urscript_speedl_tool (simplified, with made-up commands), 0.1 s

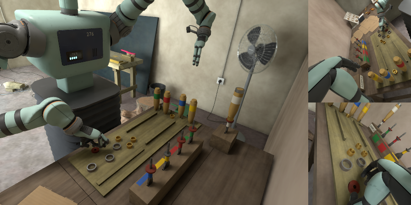R -200 477 492, 0 100 8, 100 0 1, 25, tips 13 13 91, 13 65 91, 5 36 62. L 210 214 816, 0 100 0, 25 0 97, 81, tips 13 10 103, 20 -89 104, 5 -89 105. Base. Camera 491, 2 48 88, 100 -5 0

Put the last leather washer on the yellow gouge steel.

right: speedl(in_tool([-0.008, 0.001, 0.037, 0.00, 0.00, 0.00]), a=5)
right: rq_move(177)
right: set_thumb([0.000, 0.000, 0.000])
right: set_index([0.001, -0.010, -0.002])
right: set_middle([0.000, 0.000, 0.000])
left: speedl(in_tool([0.000, 0.000, 0.000, 0.00, 0.00, 0.00]), a=5)
left: rq_move(0)
left: set_thumb([0.000, 0.000, 0.000])
left: set_index([0.000, 0.000, 0.000])
left: set_middle([0.000, 0.000, 0.000])
set_base([0.000, 0.000, 0.00])
